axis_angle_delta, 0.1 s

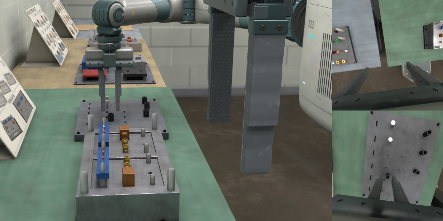R 561 -382 44, 0 0 -100, -100 0 0, 29. L 446 503 278, 0 0 -100, 0 -100 0, 128. Base. Camera 570 937 435, -12 -95 -29, -99 12 1

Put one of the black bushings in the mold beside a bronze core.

right position: -0.1 -0.1 -0.4; rotation: -0.95 -0.18 -0.23 0.3
left position: 0.0 0.0 0.0
base: 0.0 0.0 0.0
